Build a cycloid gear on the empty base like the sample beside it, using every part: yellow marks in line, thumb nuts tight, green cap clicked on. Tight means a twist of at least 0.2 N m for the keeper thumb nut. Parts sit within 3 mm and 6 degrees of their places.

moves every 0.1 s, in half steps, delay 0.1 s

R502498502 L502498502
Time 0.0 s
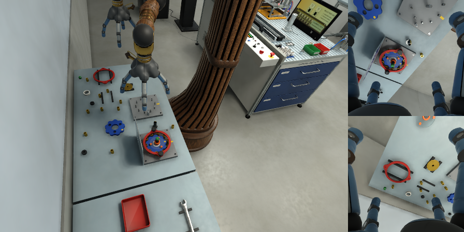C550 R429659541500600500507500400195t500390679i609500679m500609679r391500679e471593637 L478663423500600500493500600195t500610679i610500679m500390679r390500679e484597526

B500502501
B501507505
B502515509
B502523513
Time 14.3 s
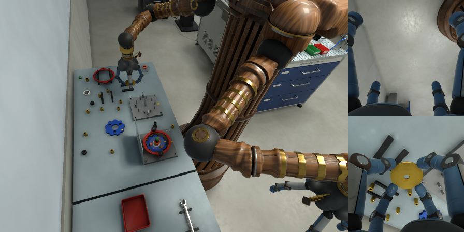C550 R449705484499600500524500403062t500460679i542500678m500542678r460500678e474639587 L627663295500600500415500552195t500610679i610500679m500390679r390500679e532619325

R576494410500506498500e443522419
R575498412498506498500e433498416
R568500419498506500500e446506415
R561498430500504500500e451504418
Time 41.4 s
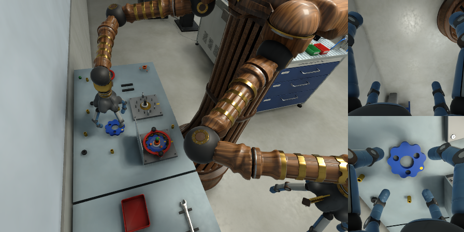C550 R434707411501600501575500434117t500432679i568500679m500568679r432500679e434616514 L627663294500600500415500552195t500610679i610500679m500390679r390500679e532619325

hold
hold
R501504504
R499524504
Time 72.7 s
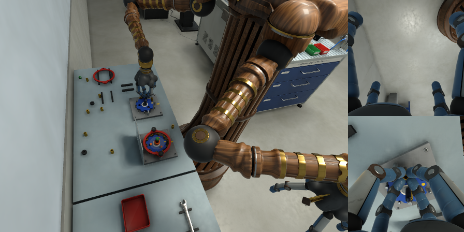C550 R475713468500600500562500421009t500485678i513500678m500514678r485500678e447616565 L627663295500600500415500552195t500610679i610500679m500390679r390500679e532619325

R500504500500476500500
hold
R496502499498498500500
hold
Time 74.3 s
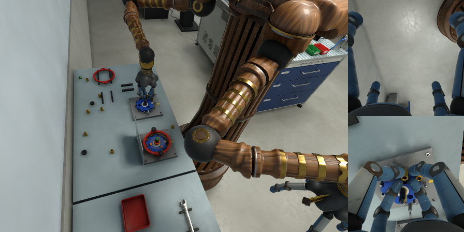C550 R476713468499600500574500432021t500482676i521501678m500523679r477500678e445613563 L627663295500600500415500552195t500610679i610500679m500390679r390500679e532619325

R532450458500512500500
R558468432500520498500t500501500e469530411
R577484412500528500500t500506499
R585494403500536500500t500507498
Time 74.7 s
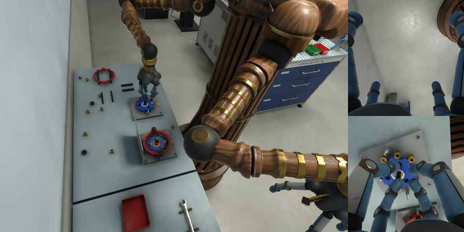C550 R482703459500600500567500426034t500470681i522500679m500523679r477500679e441613553 L627663295500600500415500552195t500610679i610500679m500390679r390500679e532619325

R585498403500538500500
R585500405500538500500t500502499
R582502407498538500500
R579504413498534500500e525556372
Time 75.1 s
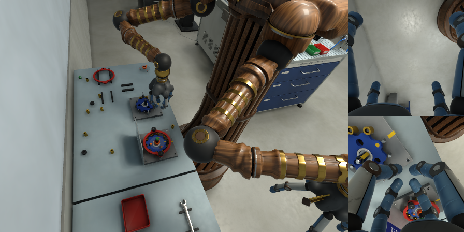C550 R500703438500600501544501410027t500477679i522500679m500523679r477500679e439630521 L627663294500600500415500552195t500610679i610500679m500390679r390500679e532619325

R572506422498528500500
R556512437498518500500
R539516457498512500500
R519512481
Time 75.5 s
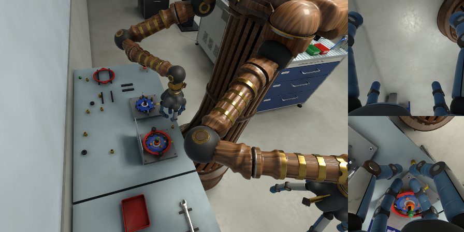C550 R515704420500600501524501403027t500477679i522500679m500523679r477500679e445641495 L627663294500600500415500552195t500610679i610500679m500390679r390500679e532619325

hold
hold
hold
R502520502498502502500
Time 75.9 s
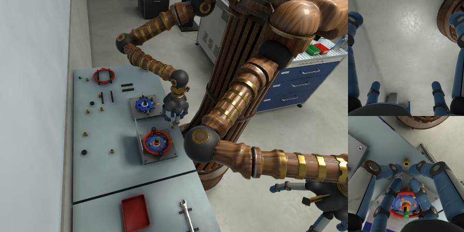C550 R517706417500600500521500402027t500477679i522500679m500523679r477500679e447643492 L627663295500600500415500552195t500610679i610500679m500390679r390500679e532619325

R502542502498506502500
R502552502500506500500
R499550504500504500500
R500540502
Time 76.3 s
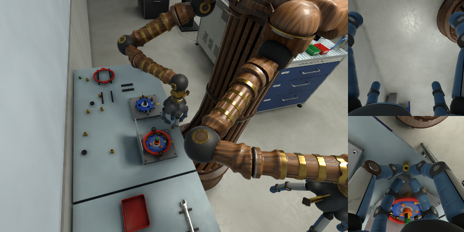C550 R517714417500600500518500402027t500477679i522500679m500523679r477500679e448647494 L627663294500600500415500552195t500610679i610500679m500390679r390500679e532619325

R501530504e501506504
R500516502
hold
R502498502
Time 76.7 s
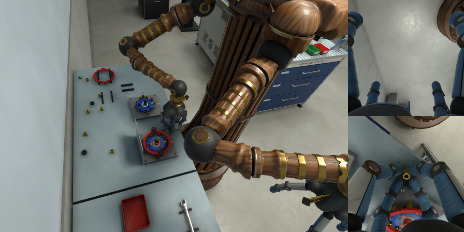C550 R517721417500600500518500402027t500477679i522500679m500523679r477500679e449649495 L627663294500600500415500552195t500610679i610500679m500390679r390500679e532619325

hold
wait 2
R502498502500502500500t500505500i496500500m500494500r506500500
hold
Rt500505500i495500500m500494500r506500500
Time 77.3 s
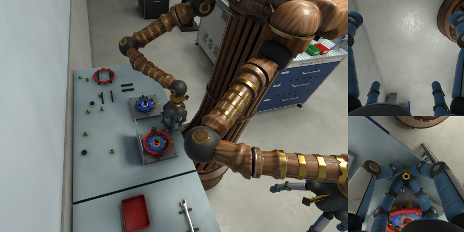C550 R517721417500600500517500401025t500478679i522500679m500522679r478500679e449649495 L627663294500600500415500552195t500610679i610500679m500390679r390500679e532619325

R499500504t500505500i495500500m500494499r506500499
Rt500505500i495500500m500494499r506500499
R500498502500502500500t500505500i495500500m500494500r506500500
R502498502t500503498i496499497m500495497r504500497
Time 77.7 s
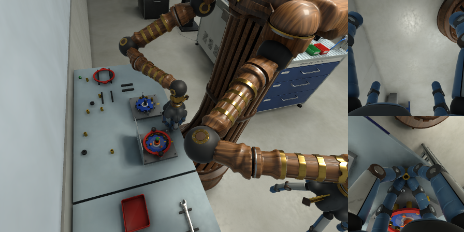C550 R517721417500600500517500401012t500484680i517500679m500516679r485500679e449649495 L627663294500600500415500552195t500610679i610500679m500390679r390500679e532619325

R502498502t500508495i488500493m500488493r511500493
R501484504t500513491i482500488m500481487r518500487
R497462506i481500488r519500488
R486444512498498500500t500513492m500481488r518500489
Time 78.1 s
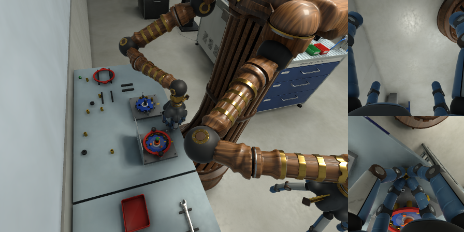C550 R517719417500600500516500401009t500485679i515500679m500514679r486500678e449649495 L627663294500600500415500552195t500610679i610500679m500390679r390500679e532619325

R472434522500496500500i482500489
R446442541500494500500e466452554
R419460557500490500500
R405480569500490500500
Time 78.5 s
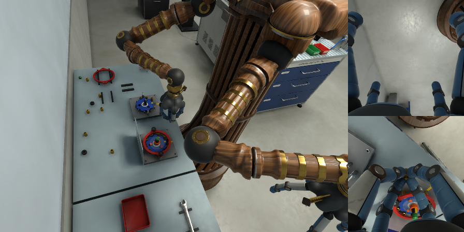C550 R511707422499600499519499402009t500485678i515500678m500514679r486500678e444642502 L627663294500600500415500552195t500610679i610500679m500390679r390500679e532619325

R405494571502492500500
R412504564502492500500
R423512554502494500500e497466592
R450524537e504484559
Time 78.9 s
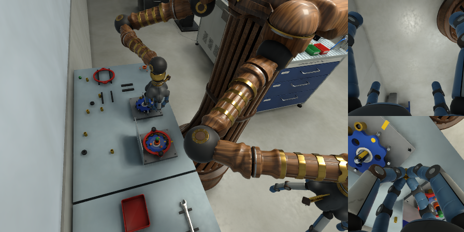C550 R490705436500600499526499403009t500485678i515500678m500514679r486500678e440632527 L627663295500600500415500552195t500610679i610500679m500390679r390500679e532619325

R477532519500498500500e506500527
R493522507
hold
R502500502
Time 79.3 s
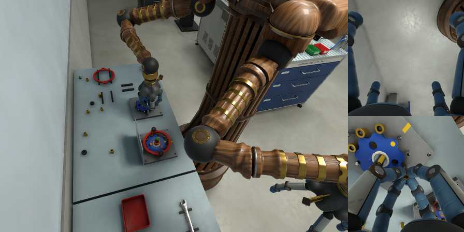C550 R483710441500600500528499404009t500485678i515500678m500514679r486500678e441631536 L627663294500600500415500552195t500610679i610500679m500390679r390500679e532619325

hold
hold
hold
R500508502
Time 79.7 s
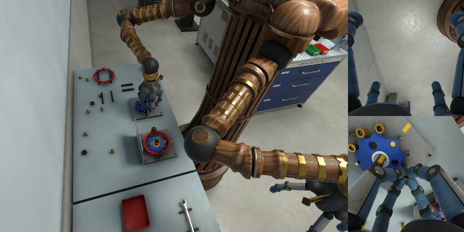C550 R483710441500600500528500404009t500485678i515500678m500514679r486500678e441631536 L627663294500600500415500552195t500610679i610500679m500390679r390500679e532619325

R500516502
R502512502500490500500
R502504500500480500500
R502504500500470500500
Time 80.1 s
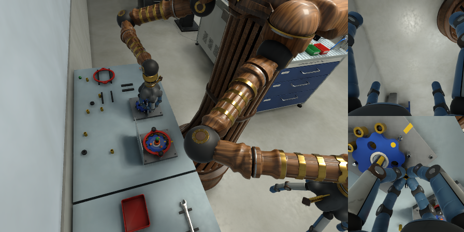C550 R483713441500600500533500406009t500485678i515500678m500514679r486500678e441631536 L627663294500600500415500552195t500610679i610500679m500390679r390500679e532619325

R500506502500466500500
R500504502500478500500
R502500502
hold
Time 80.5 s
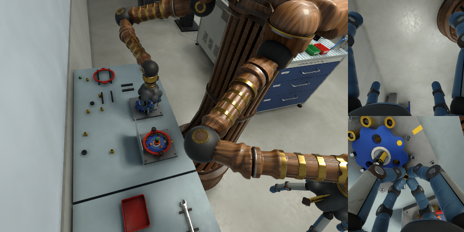C550 R483714441500600500550500413009t500485678i515500678m500514679r486500678e440628534 L627663294500600500415500552195t500610679i610500679m500390679r390500679e532619325

hold
R500504502t500509495i486499493m501486492r513501493
R500508502t500503499i495500498m500495498r505500498
R500506502t500499500i501500500m500501500r499500500
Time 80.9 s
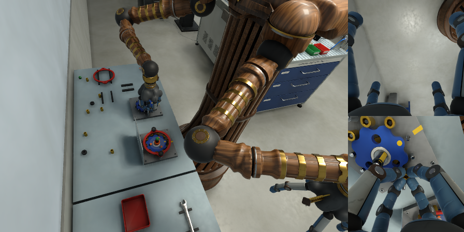C550 R483715441500600500550500413009t500485679i515500679m500514679r486500678e440628534 L627663294500600500415500552195t500610679i610500679m500390679r390500679e532619325

Rt500499500m500501500
Rt500498499i501500499m500502499r498500499
Rt500498499i502500499m500502499r498500499
R502496502t500495500i506500500m500506500r494500500
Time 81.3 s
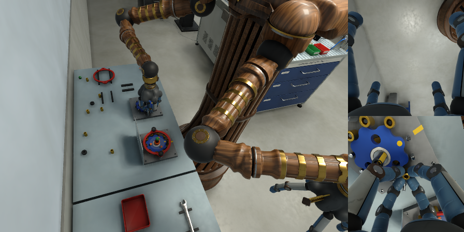C550 R483715441500600500549500413014t500483679i517500678m500516679r484500678e440629534 L627663294500600500415500552195t500610679i610500679m500390679r390500679e532619325

R502492502t500495500i506500500m500506500
R502476502i504500501r495500501
R497460504
R481452503
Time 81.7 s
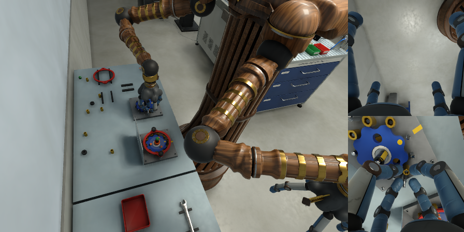C550 R483712441500600500550500413025t500478678i523500679m500522678r478500679e439628534 L627663294500600500415500552195t500610679i610500679m500390679r390500679e532619325

R457452502
R425466503500500500500e492454527
R396482503
R384492503
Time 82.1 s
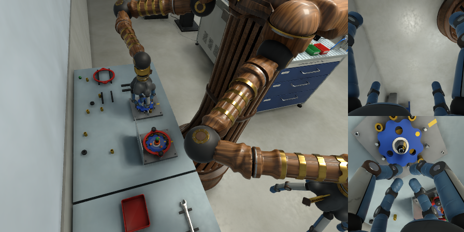C550 R470703441500600500550500413025t500477678i523500679m500523678r478500679e438620538 L627663294500600500415500552195t500610679i610500679m500390679r390500679e532619325

R382498505
R382498503
R384498503500498502500e497480508
R387500502e496482501
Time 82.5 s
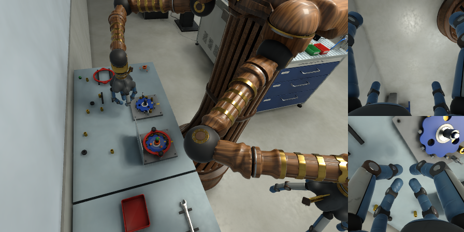C550 R444703441501600500550500413025t500477678i523500679m500523678r478500679e438614544 L627663295500600500415500552195t500610679i610500679m500390679r390500679e532619325

R387500502e495488491
R393502503e496496487
R405506502e496500485
R427510503e496502483
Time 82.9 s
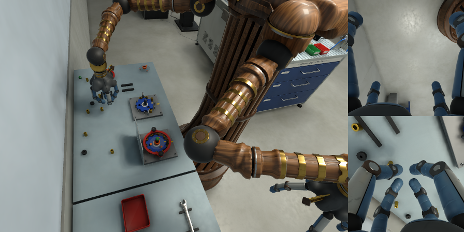C550 R419703442501600500550500414025t500477678i523500679m500522678r478500679e437611543 L627663294500600500415500552195t500610679i610500679m500390679r390500679e532619325

R449514503e498508486
R476510500e499506492
R494502501
hold
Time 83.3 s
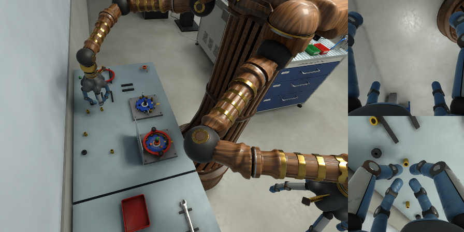C550 R410706442500600500550500414025t500477678i523500679m500522678r478500679e437612540 L627663295500600500415500552195t500610679i610500679m500390679r390500679e532619325

hold
R502522502498498500500
R502544502
R502552502
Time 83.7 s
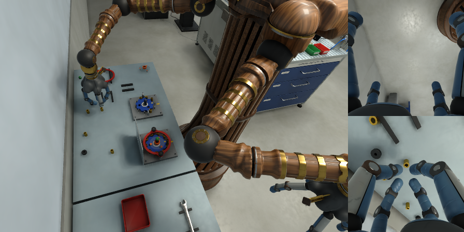C550 R410709442500600500551500414025t500477678i523500679m500522678r478500679e437613540 L627663295500600500415500552195t500610679i610500679m500390679r390500679e532619325

R502550500
R502542500e502520486
R504530501
R500514502500500502500
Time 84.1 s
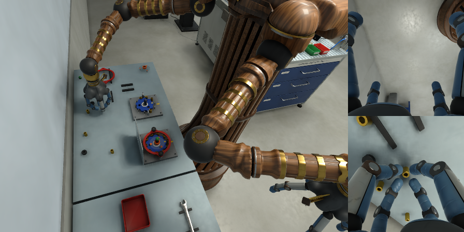C550 R410719442500600500551499414025t500477678i523500679m500522678r478500679e438619539 L627663295500600500415500552195t500610679i610500679m500390679r390500679e532619325

hold
hold
hold
Rt500504501i495500500m500496501r505500500
hold
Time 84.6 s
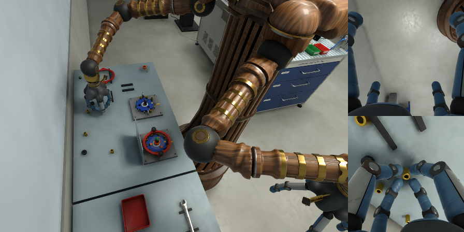C550 R410721442500600500551500414025t500478678i523500679m500522679r478500679e438620538 L627663295500600500415500552195t500610679i610500679m500390679r390500679e532619325

Rt500505500i494500500m500495500r506500500
Rt500506500i494500500m500494500r506500500
R502498502500502500500t500506500i494500500m500494500r506500500
Rt500505499i499500499m500494499r504500499
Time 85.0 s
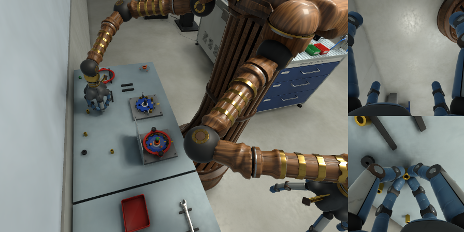C550 R410721442500600500551500414014t500484679i517500680m500517680r484500680e438620538 L627663295500600500415500552195t500610679i610500679m500390679r390500679e532619325

Rt500505497i492500495m500492495r508500495
R502498502t500509493i484500490m500485490r515500490
R504480503t500513491i478500487m500479486r520500487
R508456501i480500488m500480488
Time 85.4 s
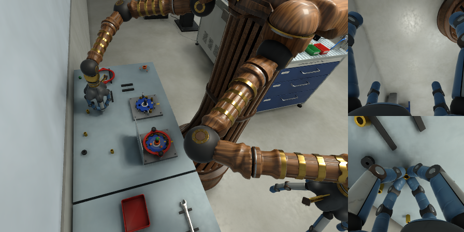C550 R410720442500600500550500414011t500485679i516500679m500515679r486500679e438620538 L627663295500600500415500552195t500610679i610500679m500390679r390500679e532619325

R528436500t500512493m499481489r518500489
R555428498e494464511
R589442499i480502488e496472512
R616462497e499488506
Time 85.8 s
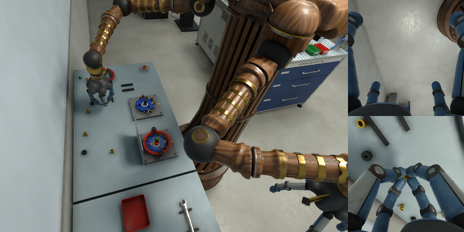C550 R418707441499600499550500414009t500486678i515499679m502515679r486501678e437614542 L627663295500600500415500552195t500610679i610500679m500390679r390500679e532619325

R630482495e500504498
R634492495500498498500i480503488m497482489r517498490e500512488
R636500496
R632502495
